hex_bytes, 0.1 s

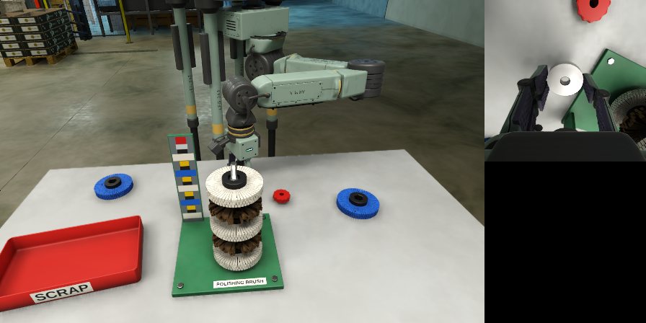R -11 484 654, 0 100 0, 46 0 -89, 52. Base. Camera 563, -1 54 84, 100 3 0

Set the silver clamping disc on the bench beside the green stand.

8047FB8B77F08037FDA4A800800800
